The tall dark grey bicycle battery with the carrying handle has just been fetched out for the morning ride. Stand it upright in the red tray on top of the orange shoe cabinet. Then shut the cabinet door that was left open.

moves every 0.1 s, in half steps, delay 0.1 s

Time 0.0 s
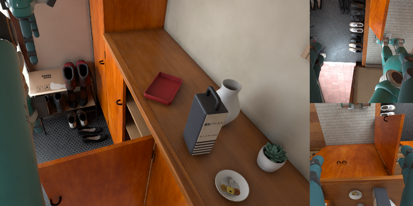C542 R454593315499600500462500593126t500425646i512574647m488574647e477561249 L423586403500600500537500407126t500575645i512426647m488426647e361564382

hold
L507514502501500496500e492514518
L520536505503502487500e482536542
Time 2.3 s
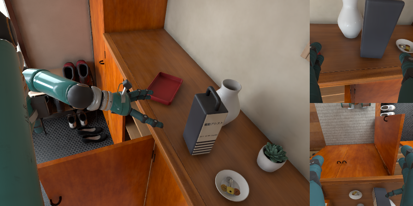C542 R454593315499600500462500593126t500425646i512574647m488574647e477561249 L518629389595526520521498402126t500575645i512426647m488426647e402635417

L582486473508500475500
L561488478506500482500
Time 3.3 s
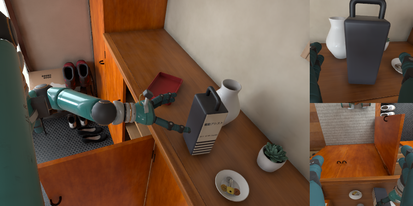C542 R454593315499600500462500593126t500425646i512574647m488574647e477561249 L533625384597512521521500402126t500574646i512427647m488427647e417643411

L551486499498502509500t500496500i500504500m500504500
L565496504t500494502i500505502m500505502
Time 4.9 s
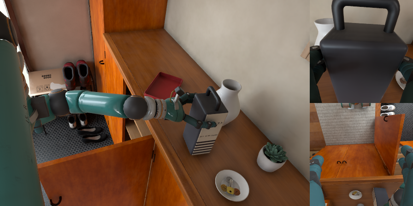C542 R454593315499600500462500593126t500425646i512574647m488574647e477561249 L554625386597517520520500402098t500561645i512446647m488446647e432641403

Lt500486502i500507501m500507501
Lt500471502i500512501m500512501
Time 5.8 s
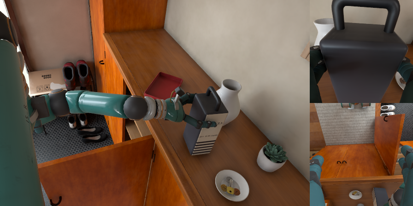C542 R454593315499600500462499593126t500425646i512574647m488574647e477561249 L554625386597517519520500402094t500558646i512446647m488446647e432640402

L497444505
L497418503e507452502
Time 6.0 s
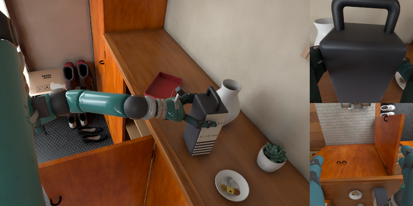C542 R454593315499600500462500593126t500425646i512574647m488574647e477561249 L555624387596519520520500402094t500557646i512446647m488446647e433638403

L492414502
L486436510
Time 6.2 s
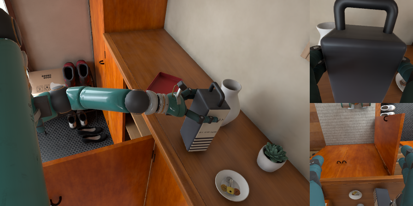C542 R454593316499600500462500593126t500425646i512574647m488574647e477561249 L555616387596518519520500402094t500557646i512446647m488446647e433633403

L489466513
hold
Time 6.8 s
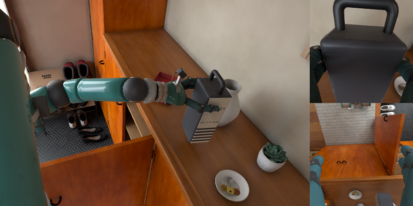C542 R454593315499600500462500593126t500425646i512574647m488574647e477561249 L553611389596517520520500402094t500557646i512446647m488446647e432631404

hold
L493486498
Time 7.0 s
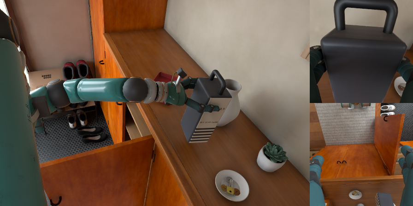C542 R454593315499600500462500593126t500425646i512574647m488574647e477561249 L553611389596518520520500402094t500557646i512446647m488446647e432631404

L493484496
hold
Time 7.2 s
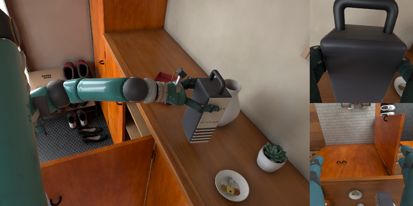C542 R454593315499600500462500593126t500425646i512574647m488574647e477561249 L553611389597517520520500402094t500557646i512446647m488446647e432631404

hold
hold
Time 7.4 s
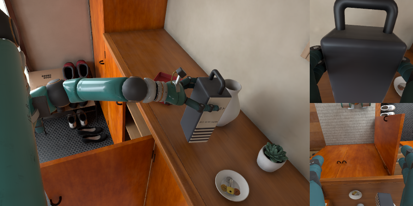C542 R454593315499600500462500593126t500425646i512574647m488574647e477561249 L553611389596518520520500402094t500557646i512446647m488446647e432631404

L490488511501492498500
L483488529501482498500
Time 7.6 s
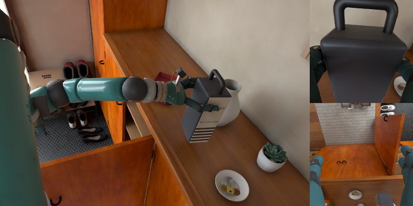C542 R454593315499600500462500593126t500425646i512574647m488574647e477561249 L553611389596517520520500402094t500557646i512446647m488446647e432631404

L471490557500472498500
L464492577500466498500
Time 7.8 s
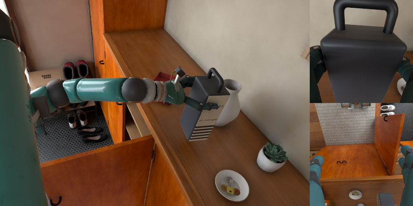C542 R454593315499600500462500593126t500425646i512574647m488574647e477561249 L551611394594517528529500404094t500557646i512446647m488446647e431632405

L461494590502464500500
L462492594502462500500
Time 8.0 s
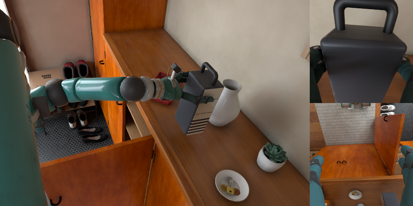C542 R454593315499600500462500593126t500425646i512574647m488574647e477561249 L547612404590517540541500409094t500557646i512446647m488446647e429632406

L464492596501462498500
L466492595501464498500e484470510
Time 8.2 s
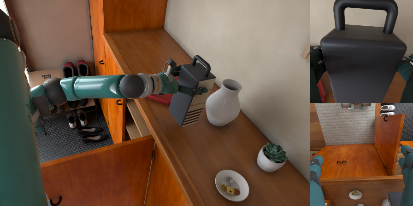C542 R454593315499600500462500593126t500425646i512574647m488574647e477561249 L543612415583518553554500416094t500557646i512446647m488446647e428631406

L465494598502464500500e481446513
L463488600501462498500e487444507
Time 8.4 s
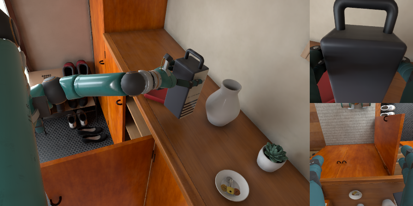C542 R454593315499600500462500593126t500425646i512574647m488574647e477561249 L540613426575518563564500423094t500557646i512446647m488446647e426626408

L467492599501462498500e498454499
L471490596501464498500e511460493
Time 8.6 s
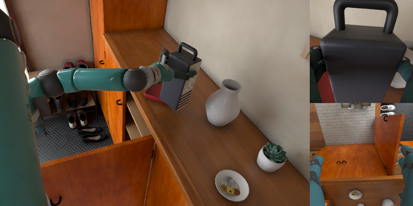C542 R454593315499600500462500593126t500425646i512574647m488574647e477561249 L536614437566517573575500433094t500557646i512446647m488446647e426621408

L473490596502464500500e519468487
L475492587500466500500e526476481
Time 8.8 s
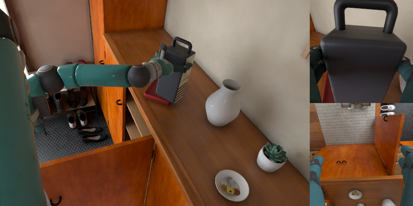C542 R454593315499600500462500593126t500425646i512574647m488574647e477562249 L533614449555517582583500444094t500557646i512446647m488446647e427619407

L480484567501472498500e524476480
L487486540501482498500e520486482
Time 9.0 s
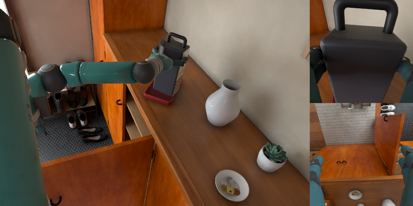C542 R454593316499600500462500593126t500425646i512574647m488574647e477561249 L530614459544517588589500455094t500557646i512446647m488446647e430616405

L494488516502492500500
hold
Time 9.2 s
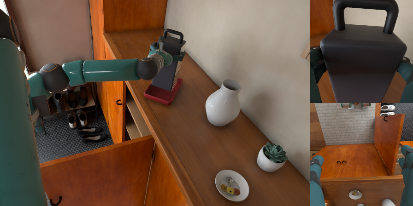C542 R454593316499600500462500593126t500425646i512574647m488574647e477561249 L529614463539517590592500460094t500557646i512446647m488446647e432616404

hold
hold
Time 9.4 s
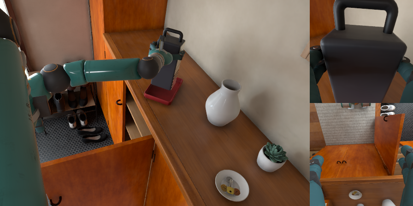C542 R454593316499600500462500593126t500425646i512574647m488574647e477561249 L529614463539517590592500460094t500557646i512446647m488446647e432616404

hold
hold
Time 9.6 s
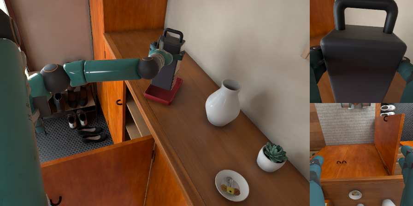C542 R454593316499600500462500593126t500425646i512574647m488574647e477561249 L529614463539517590592500460094t500557646i512446647m488446647e432616404

L499486494
L500486494
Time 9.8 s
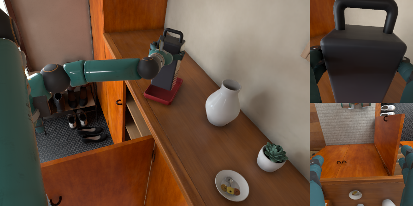C542 R454593316499600500462500593126t500425646i512574647m488574647e477561249 L529614463539517590592500460094t500557646i512446647m488446647e432616404

hold
hold
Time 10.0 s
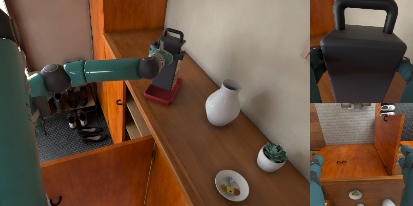C542 R454593315499600500462500593126t500425646i512574647m488574647e477561249 L530614463539517590592500460094t500557646i512446647m488446647e432616403

hold
L496502491507498494500e497494503
L497520486510498491500e491488504
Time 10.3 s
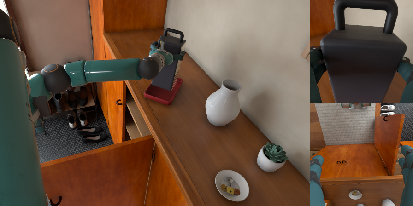C542 R454593316499600500462500593126t500425646i512574647m488574647e477561249 L530614463539517591592500460094t500557646i512446647m488446647e432615404

L497530488509500494500e493490504
L497522495e497498503
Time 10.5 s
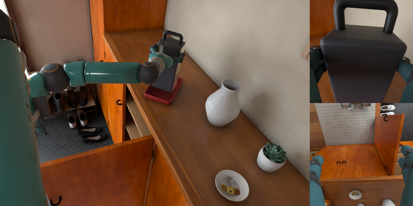C542 R454593315499600500462500593126t500425646i512574647m488574647e477561249 L530619461539512591592499461094t500557646i512446647m488446647e431615404

L497514495
L497510497e502502500
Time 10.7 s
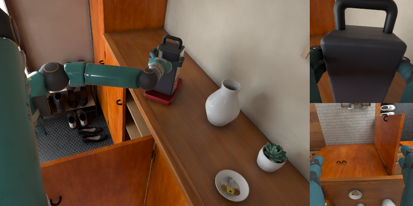C542 R454593316499600500462500593126t500425646i512574647m488574647e477562249 L530622461539511591592499460094t500557646i512446647m488446647e431616404

L497496497e500496500
L497496497e500498500
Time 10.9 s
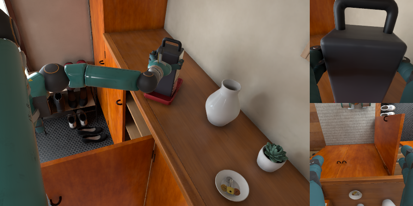C542 R454592315499600500462500593126t500425646i512574647m488574647e477561249 L530623461539511591592499460094t500557646i512446647m488446647e431615404

Le500498500
hold
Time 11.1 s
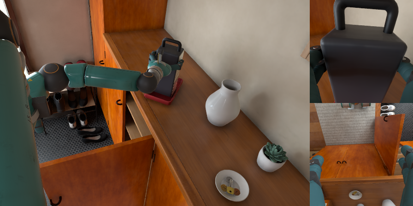C542 R454593315499600500462500593126t500425646i512574647m488574647e477561249 L530623461539511591592499460094t500557646i512446647m488446647e431615404

hold
L498500499t500480500i500517500m500518500
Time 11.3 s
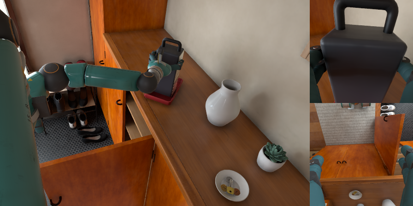C542 R454593315499600500462500593126t500425646i512574647m488574647e477561249 L530623461539511591592499460094t500557646i512446647m488446647e431615404

Lt500493501i500506501m500506501
Lt500501500i500499500m500499500
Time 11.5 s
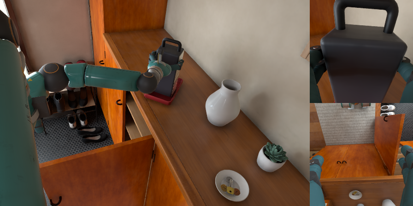C542 R454593315499600500462500593126t500425646i512574647m488574647e477561249 L529623461539510591592499461098t500560645i512445647m488445647e431615404

Lt500502500i500498500m500498500
Lt500503500i500497500m500497500
Lt500503500i500496500m500496500
Lt500509500i500488500m500488500
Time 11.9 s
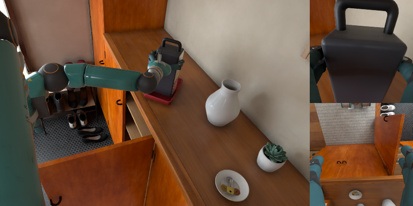C542 R454593315499600500462500593126t500425646i512574647m488574647e477561249 L529623461539510591592499460104t500563645i512442647m488442647e431615404

Lt500512500i500487500m500487500
hold
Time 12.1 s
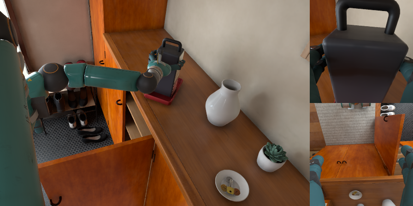C542 R454593315499600500462500593126t500425646i512574647m488574647e477561249 L529623461539510591592499461118t500569645i512434647m488434647e431615404

Lt500504500
Lt500499500
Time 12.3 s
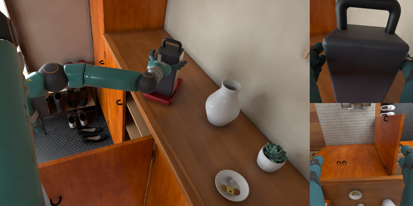C542 R454593315499600500462500593126t500425646i512574647m488574647e477561249 L529624461539510591592499460126t500573645i512430647m488430647e431615404

hold
Lt500498500
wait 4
L500502502
L503504503
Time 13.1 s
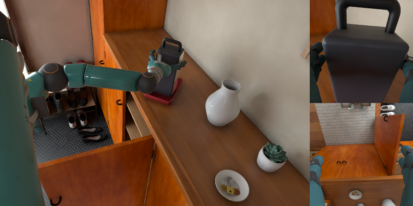C542 R454593315499600500462500593126t500425646i512574647m488574647e477561249 L529624461540510591592499460124t500571646i512430647m488430647e431615404

hold
hold
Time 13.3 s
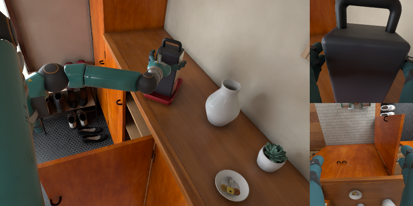C542 R454593315499600500462500593126t500425646i512574647m488574647e477561249 L530624461540511591592499460124t500571646i512430647m488430647e431616404

hold
L492480485e490472501
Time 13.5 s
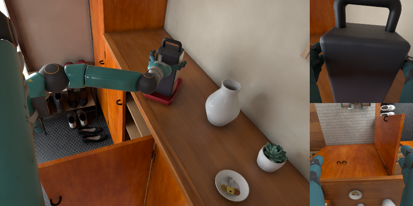C542 R454593315499600500462500593126t500425646i512574647m488574647e477561249 L529624461539511591592499460124t500571646i512430647m488430647e431616404

L486460470e484456502
L480438455
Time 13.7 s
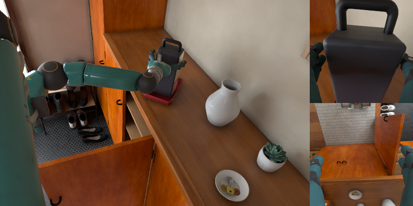C542 R454593315499600500462500593126t500425646i512574647m488574647e477561249 L528620458540510591592498460124t500571646i512430647m488430647e429611404

L476438444499500502500t500504500i500496500m500496500
L468452430491502504500
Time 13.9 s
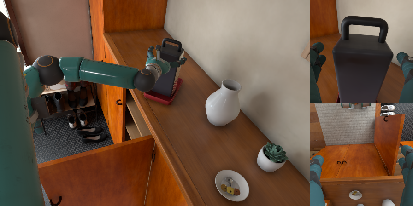C542 R454593315499600500462500593126t500425646i512574647m488574647e477561249 L526613452540511591592499460126t500572646i512429647m488429647e427607405

L460484417483504506500
L457512412480506509500t500501500
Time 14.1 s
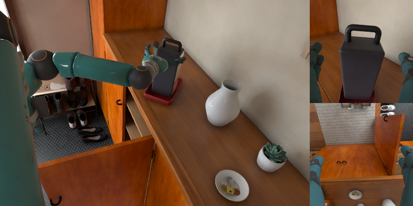C542 R454593315499600500462500593126t500425646i512574647m488574647e477561249 L521611443541517590591499459126t500575645i512426647m488425647e423604406

L459530411478508510500
L460540413476508510500
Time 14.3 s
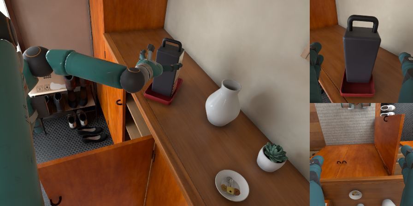C542 R454593315499600500462500593126t500425646i512574647m488574647e477561249 L517614433543525587590498456126t500575645i512426647m488425647e420603407

L460542413474506513500
L461542411474506513500
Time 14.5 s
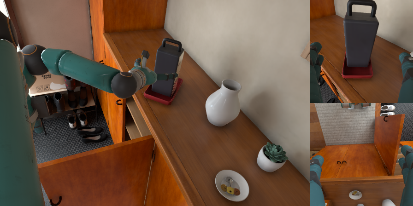C542 R454593315499600500462500593126t500425646i512574647m488574647e477561249 L512619424544535583589498454126t500575645i512426647m488425647e418602408

L462544408476506510500
L463546410476506512500
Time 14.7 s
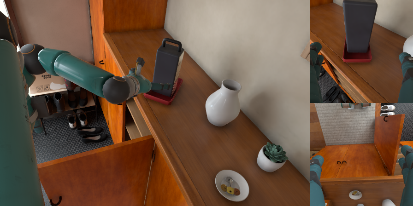C542 R454593315499600500462500593126t500425646i512574647m488574647e477561249 L508623414545544578587497452126t500575645i512426647m488425647e418602408

L463548412474508513500e503496497
L465548412474508511500
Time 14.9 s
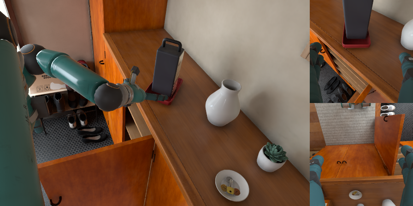C542 R454593315499600500462500593126t500425646i512574647m488574647e477561249 L504629404545553572586497449126t500575645i512426647m488425647e418602408

L466546414476506510500
L468550413476506512500
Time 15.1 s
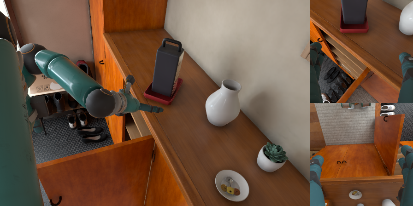C542 R454593315499600500462500593126t500425646i512574647m488574647e477561249 L500634394545560566585495447126t500575645i512426647m488425647e419602408

L468550415476506512500
L468552413476508510500
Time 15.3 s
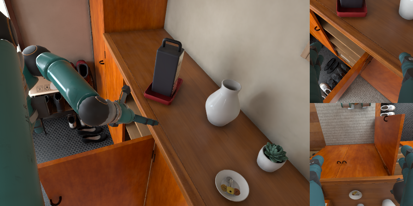C542 R454593315499600500462500593126t500425646i512574647m488574647e477561249 L497640385543568559584494446126t500575645i512426647m488425647e422604407

L471550417476508510500
L471552417476506512500
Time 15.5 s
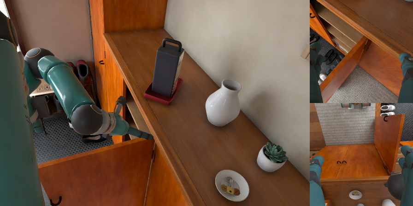C542 R454593315499600500462500593126t500425646i512574647m488574647e477561249 L493645375543574552582492444126t500575645i512426647m488425647e424605406

L473554418478506512500e528516489
L475562424478506510500e523520492
